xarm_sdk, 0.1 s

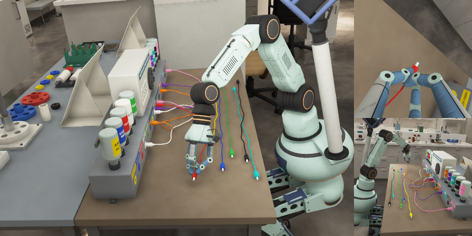R 472 389 77, 24 48 -85, 97 -13 20, 5, tips 0 -6 146, -11 -6 127, -6 12 149. Base. Camera 560 1313 767, -4 -88 -47, -99 9 -9
arm.set_servo_cartesian([472.1, 389.1, 77.3, 166.5, -29.5, 89.2])
arm.set_gripper_position(32)
arm.move_thumb(0.0, -6.3, 145.5)
arm.move_index(-10.8, -5.8, 126.8)
arm.move_middle(-6.2, 12.0, 149.2)
base.move(0.0, 0.0, 0.0)

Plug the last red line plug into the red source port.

arm.set_servo_cartesian([483.3, 369.4, 78.8, 168.9, -28.2, 79.1])
arm.set_gripper_position(8)
arm.move_thumb(0.0, 7.8, 136.9)
arm.move_index(-10.3, -6.0, 127.2)
arm.move_middle(4.0, -4.5, 141.3)
base.move(0.1, 0.0, 0.0)
